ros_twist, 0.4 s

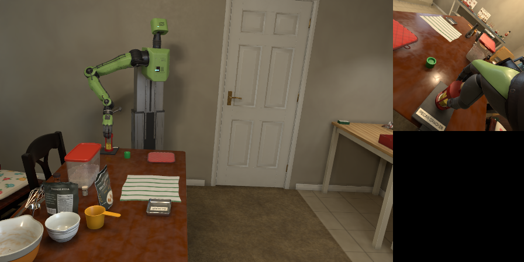R 266 -413 127, -3 0 -100, 95 -32 -2, 49, tips 21 12 125, 21 75 125, 4 77 125, -13 73 121. Base. Camera 2306 -871 773, -84 47 -28, 47 88 6

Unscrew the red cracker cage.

twist: {linear: {x: -0.011, y: 0.002, z: 0.003}, angular: {x: -0.02, y: -0.13, z: 1.31}}
gripper: {position: 0.034}
thumb: {thumb_x: -0.003, thumb_y: -0.020, thumb_z: 0.007}
index: {index_x: 0.000, index_y: 0.003, index_z: 0.001}
middle: {middle_x: 0.000, middle_y: 0.000, middle_z: 0.000}
ring: {ring_x: 0.000, ring_y: 0.000, ring_z: 0.000}
cmd_vel: {linear: {x: 0.000, y: 0.000}, angular: {z: 0.000}}
